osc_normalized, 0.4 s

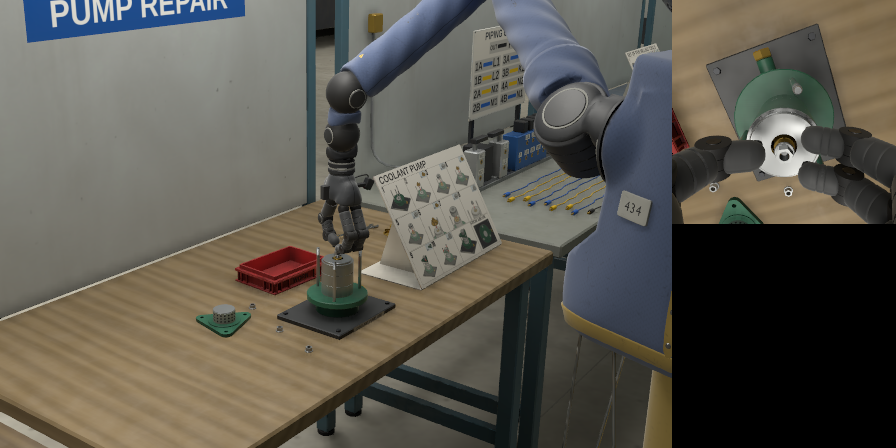R 178 -806 160, 1 0 -100, 8 100 0, 25, tips 0 -26 159, 15 22 160, -15 22 160. Base. Camera 1313 795 883, -54 -78 -32, -82 57 1

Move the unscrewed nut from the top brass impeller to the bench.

[0.001, 0.007, -0.051, -0.007, 0.008, -0.185, 0.72, 0.000, 0.011, -0.011, 0.000, -0.006, -0.006, 0.000, -0.011, -0.005, 0.000, 0.000, 0.000]
